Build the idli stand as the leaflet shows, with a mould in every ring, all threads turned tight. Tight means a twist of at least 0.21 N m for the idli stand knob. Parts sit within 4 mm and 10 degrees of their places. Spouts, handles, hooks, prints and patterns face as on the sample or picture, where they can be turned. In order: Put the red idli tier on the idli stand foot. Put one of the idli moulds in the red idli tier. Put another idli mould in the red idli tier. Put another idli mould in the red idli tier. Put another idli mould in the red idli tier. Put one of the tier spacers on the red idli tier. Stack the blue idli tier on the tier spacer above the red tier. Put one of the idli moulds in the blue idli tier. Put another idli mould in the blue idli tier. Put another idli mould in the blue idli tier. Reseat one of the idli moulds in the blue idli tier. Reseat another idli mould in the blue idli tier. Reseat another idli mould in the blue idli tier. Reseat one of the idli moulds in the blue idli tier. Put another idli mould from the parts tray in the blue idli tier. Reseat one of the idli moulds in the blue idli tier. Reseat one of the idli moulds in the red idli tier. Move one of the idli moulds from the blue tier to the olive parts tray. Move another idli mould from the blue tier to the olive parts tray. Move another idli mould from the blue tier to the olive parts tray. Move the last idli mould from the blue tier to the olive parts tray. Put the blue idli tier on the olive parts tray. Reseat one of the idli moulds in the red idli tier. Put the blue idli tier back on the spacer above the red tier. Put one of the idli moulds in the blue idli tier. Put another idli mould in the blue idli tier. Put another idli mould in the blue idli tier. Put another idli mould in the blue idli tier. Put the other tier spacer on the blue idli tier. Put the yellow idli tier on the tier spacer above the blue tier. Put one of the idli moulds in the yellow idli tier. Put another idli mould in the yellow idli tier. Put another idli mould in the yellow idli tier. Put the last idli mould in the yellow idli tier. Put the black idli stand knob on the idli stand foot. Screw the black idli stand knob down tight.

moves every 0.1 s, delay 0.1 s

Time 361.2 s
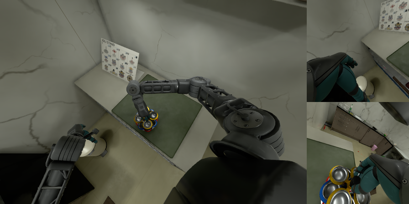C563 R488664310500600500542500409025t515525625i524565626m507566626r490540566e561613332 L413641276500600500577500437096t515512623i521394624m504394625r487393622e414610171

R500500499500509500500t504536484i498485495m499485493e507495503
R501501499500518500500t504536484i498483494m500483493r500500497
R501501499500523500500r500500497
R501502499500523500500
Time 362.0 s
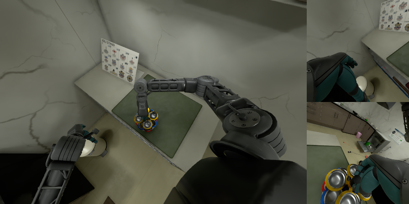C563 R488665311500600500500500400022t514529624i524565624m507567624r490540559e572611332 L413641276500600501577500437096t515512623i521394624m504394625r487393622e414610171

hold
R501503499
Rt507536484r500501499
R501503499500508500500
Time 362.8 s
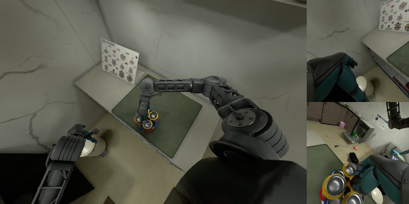C563 R488665310500600501465501406022t514529624i524565624m507567624r490542556e580611331 L413640276500600501577500437096t515512623i521394624m504394625r487393622e414610171

R501503498500537500500
R501503498499529500500
R501503499499516500500
hold
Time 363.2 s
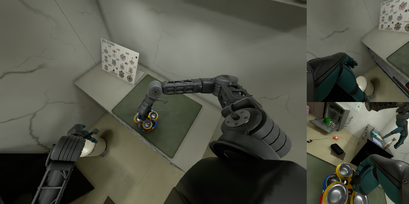C563 R488665310500600500428500431022t514529624i524565624m507567624r490542556e591607330 L413640276500600501577500437096t515512623i521394624m504394625r487393622e414609171

hold
hold
R501503499500515500500
R501503498500529500500
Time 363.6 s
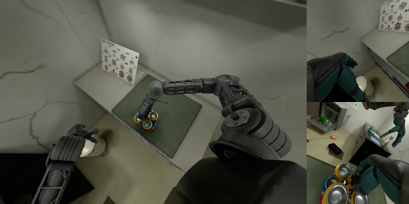C563 R488665310500600500426500433022t514529624i524565624m507567624r490542556e592606329 L413640276500600501577500437096t515512623i521394624m504394625r487393622e414610171

R501503498500537500500t508536484m498482492r500501499
R500504499500537500500
R500504499500538500500
R500503499499535500500
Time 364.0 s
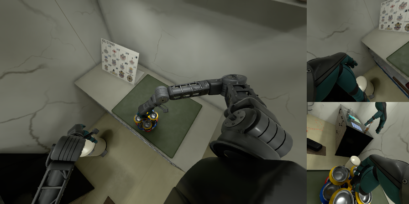C563 R488665310500600500403500475022t515529624i524565624m506566624r490543555e598604328 L413640276500600501577500437096t515512623i521394624m504394625r487393622e414609171

R500503499499524500500
R500503499500511500500
hold
hold
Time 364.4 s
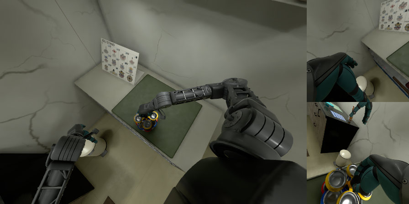C563 R488665310500600500400500502022t514529624i524565624m506566624r490543555e601607325 L413640276500600500577500437096t515512623i521394624m504394625r487393622e414609171

R500504499500508500500
R500504499500515500500
R500504499500520499500
R500504499499521499500
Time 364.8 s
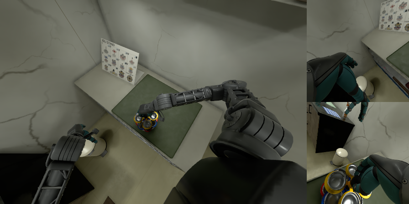C563 R488665310500600500401500514022t513529624i524565624m506567624r490543555e601609323 L413640276500600501577500437096t515512623i521394624m504394625r487393622e414609171

R500504499499521500500
R500504500500520500500t511536484i497484495
R500504500500520500500
R500504500500520500500
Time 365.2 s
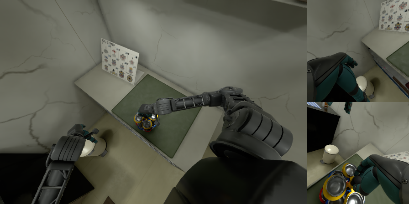C563 R487665310500600500408500540022t512529624i524564624m506567624r490543555e600616318 L413640276500600500577500437096t515512623i521394624m504394625r487393622e414609171

R500504500500514500500t513537483
hold
R501504500500502499500
hold
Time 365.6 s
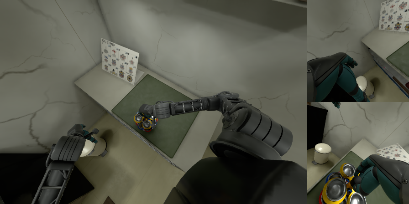C563 R487665310499600500415500553022t511529624i524564624m506567624r490543555e598621314 L413640276500600500577500437096t515512623i521394624m504394625r487393622e414609171

hold
R500504501500494499500t515537483
R500504502500486499500
R500504503500482500500
R500504502500482500500t510529489i498488496m499486495
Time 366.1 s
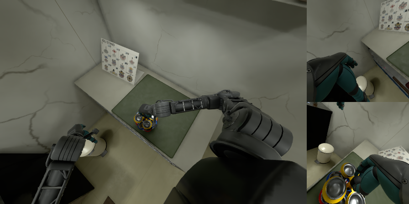C563 R487665310500600500410500544022t514528624i523565625m506566624r490543555e599619316 L413640276500600501577500437096t515512623i521394624m504394625r487393622e414609171

R500503501500489500500t501511498i499496499m500496499
R499502501t496499500i500501500m500502500
R499502500500500500500t495497499i500502500m501505500
R500501501t497496499i500505500m500506500
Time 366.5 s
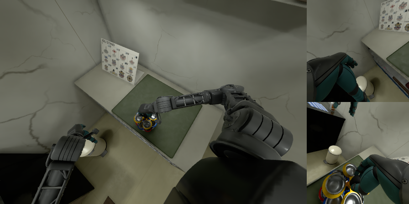C563 R487665310500600500404500529025t516526625i523566625m506566624r490543555e600614320 L413640276500600501577500437096t515512623i521394624m504394625r487393622e414610171

R500500501t498495500i500507501m501508501r500498504
R500499501500500500500t500496500i500505500m500503501r500499505
Rt501498501i500502501r500499505
Rt501500500r500499506
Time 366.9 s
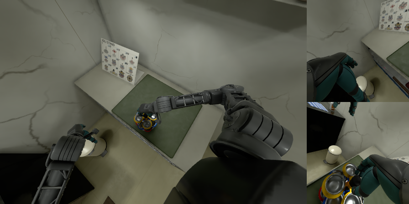C563 R487665310500600500404500529037t513521624i523572625m506573625r490542559e600614320 L413640276500600500577500437096t515512623i521394624m504394625r487393622e414609171

Rt501501500i500499500r500499505
R500497500t501498500i500502499m500502500r500499504
R500490500t501498500
R500485504i500502500
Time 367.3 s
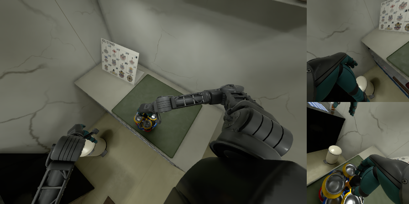C563 R487664310500600500404500529037t515521624i523572625m506573625r490541565e600613320 L413640276500600500577500437096t515512623i521394624m504394625r487393622e414609171

R500483509r500500501
R500483515t500488500i500512500m500512500
R500482522t500485500i500515500m500515500
R500482530
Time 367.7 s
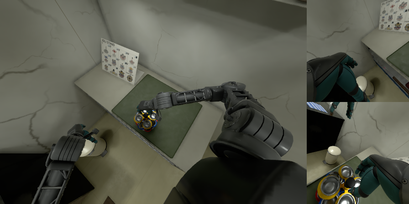C563 R487658313500600500404500529045t515517624i523577625m506577625r490540566e600610323 L413640276500600500577500437096t515512623i521394624m504394625r487393622e414609171

R500480537t500494500
R500480540
R501482540
R501487535
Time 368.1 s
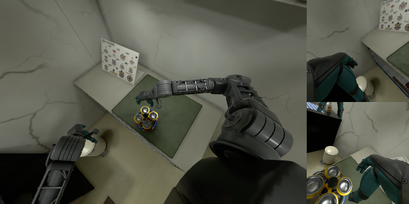C563 R487650327500600500404500529070t515504624i523589625m506589625r490540566e601602327 L413640276500600501577500437096t515512623i521394624m504394625r487393622e414609171

R500494526
R500499516
hold
hold
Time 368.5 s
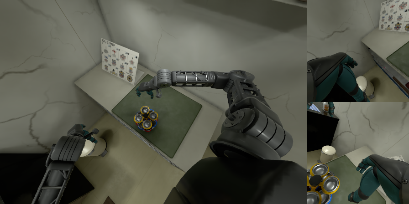C563 R487647338500600500404500529070t515504624i523589625m506589625r490540566e601599329 L413640276500600501577500437096t515512623i521394624m504394625r487393622e414610171

hold
hold
hold
hold
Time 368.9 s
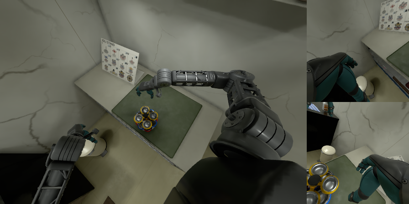C563 R487647338500600500404500529070t515504624i523589625m506589625r490540566e601598329 L413640276500600500577500437096t515512623i521394624m504394625r487393622e414609171

hold
hold
hold
hold
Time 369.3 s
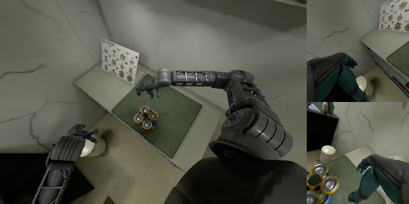C563 R487647338500600500404500529070t515504624i523589625m506589625r490540566e601598329 L413640276500600500577500437096t515512623i521394624m504394625r487393622e414609171

done
